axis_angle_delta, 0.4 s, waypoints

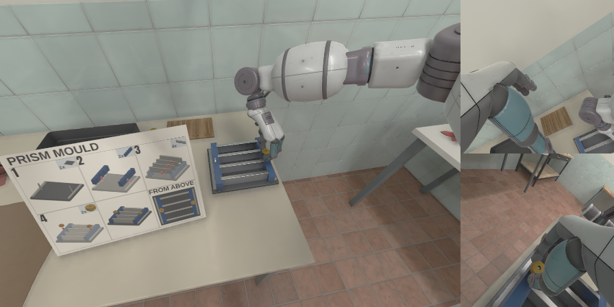R 619 -238 75, -1 0 -100, -97 -25 1, 20, tips 21 35 153, 30 76 155, 6 75 154. L 664 -72 588, 0 0 -100, -100 0 0, 119, tips 22 14 152, 30 -130 154, 6 -130 154. Base. Head -11 49. Camera 203 -16 575, 65 -13 -75, -20 -98 0

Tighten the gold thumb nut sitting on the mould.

right position: -0.2 0.0 0.0; rotation: 0.01 0.00 -1.00 26.5; gripper: 0.5; thumb: 0.3 2.2 -0.7; index: 0.0 -1.6 -0.6; middle: 0.0 -0.6 -0.3
left position: 0.1 0.0 0.0; rotation: -0.25 0.94 0.25 0.2
base: 0.0 0.0 0.0
head: 0.0 0.1
